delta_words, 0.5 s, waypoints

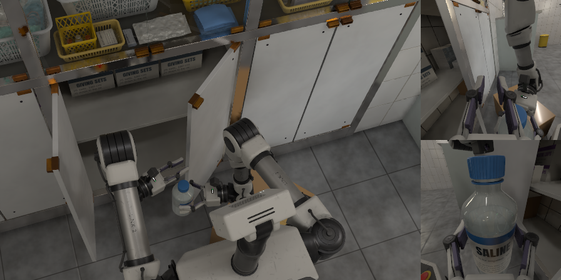R -4 1697 760, -99 9 -7, -7 0 100, 72. L -5 1546 801, 82 6 58, 56 17 -81, 24. Camera 2257, 5 86 50, 100 -6 0

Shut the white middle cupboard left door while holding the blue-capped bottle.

R up 1 tipaway 0 close 5 L right 30 down 25 away 43 tipaway 10 cw 15 tipleft 1 close 24
